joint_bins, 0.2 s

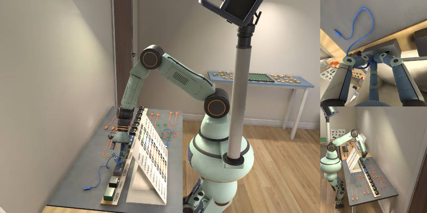R joints 8 48 108 58 38 92, 460 63 65, 2 51 -86, -88 -39 -26, 6, tips 0 -12 146, 9 4 145, -10 6 145. Torso joints 313. Base. Camera 191 1072 843, 6 -91 -41, -100 -8 4

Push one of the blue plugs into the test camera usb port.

128 129 128 128 128 128 0 128 128 128 127 128 128 128 127 128 128 128 128 128
